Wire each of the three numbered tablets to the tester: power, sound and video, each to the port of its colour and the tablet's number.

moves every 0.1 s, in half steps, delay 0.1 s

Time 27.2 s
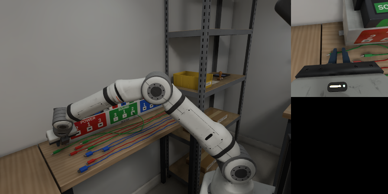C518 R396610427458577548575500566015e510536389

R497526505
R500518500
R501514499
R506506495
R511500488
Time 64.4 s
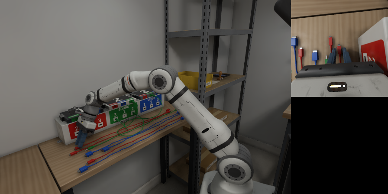C518 R416615429463587468434499575021e518534410

hold
hold
hold
R500502500500500500479
hold
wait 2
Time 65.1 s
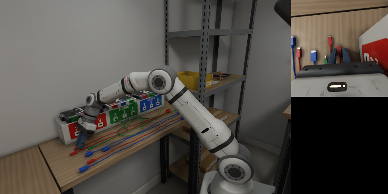C518 R416616429462587468434499575014e517535410

R501502499
hold
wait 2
R518480511
R536456522499506499500
R549436534500522500500
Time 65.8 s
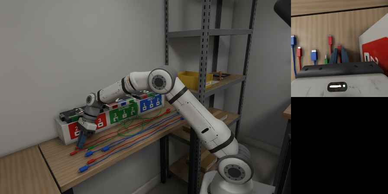C518 R417615429463587468434500575012e519534410

R554434537500540500500
R556440539500548500500
R554452540500550500500
R551462540501550499500
R550466538501550499500
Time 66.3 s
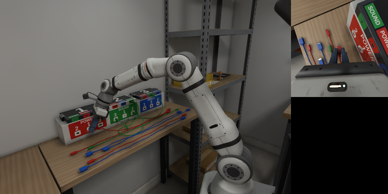C518 R432599439453587482465500594012e536521406

R552470537501550501500
R552476537501550501500
R552478537500550500500
R551480540500550500500
R554480540500552500500
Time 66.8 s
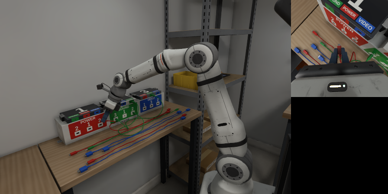C518 R446592450450586506511499599012e550514399

R556480539500552500500
R555480544501550499500
R554482551501550499500
R541488568500550500500
R522494579500548500500
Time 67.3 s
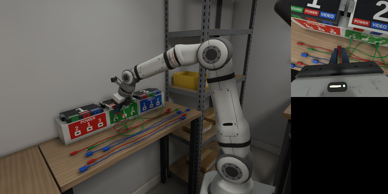C518 R461587462458586529556499583012e559511395

R493506570500534500500
R476510551500518500500
R480506526
R493502507
hold
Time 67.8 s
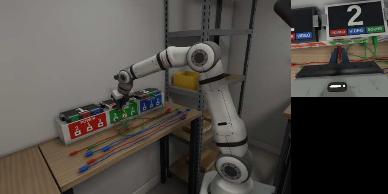C518 R460587477467586538575500566012e552514401

hold
R500500500
R497500503501500501500
R494500508504500502500
R492500509504500502500
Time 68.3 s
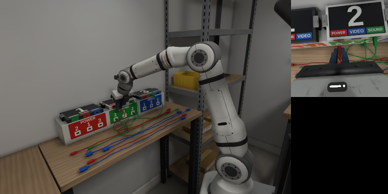C518 R460587477466586539575500566012e552514401

R492498509
R492498509
R494500508
R494500505
R494500505
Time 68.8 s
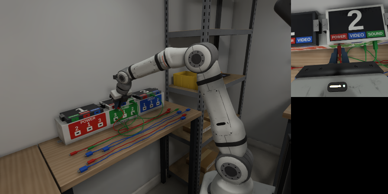C518 R458587480466585540575499566012e550515403

R492500509
R489502512
R488502513
R489502512
hold
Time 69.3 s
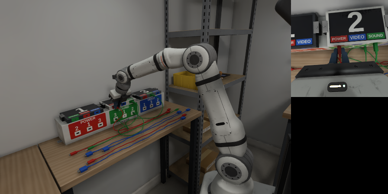C518 R457587481466585540575499566012e549515404

hold
R496500504
R500500500
hold
R500498500
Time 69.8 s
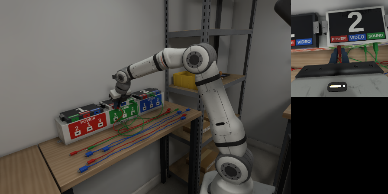C518 R457587481466585540575499566012e549515404

hold
hold
R500498500501500501516
hold
hold
hold
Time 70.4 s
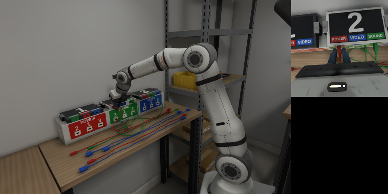C518 R457587481465585541575499566022e549515403

hold
hold
R511494488
R527482470500502500500
R555468465500508500500
R584464477500518500500
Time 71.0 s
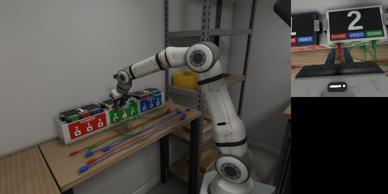C518 R459585478465584541576499565028e552514401

R599470506500526500500
R601482541500530500500
R596494570500532500500
R593498581500534500500
R590498580501538501500
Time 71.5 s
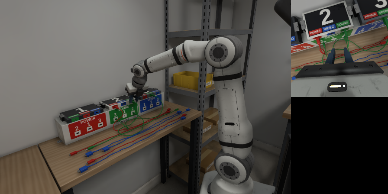C518 R484579483475584548589500546028e565510394

R591500582501540501500
R591500582503540500500
R591500582501540499500
R590500583500540500500
R590500583501540501500
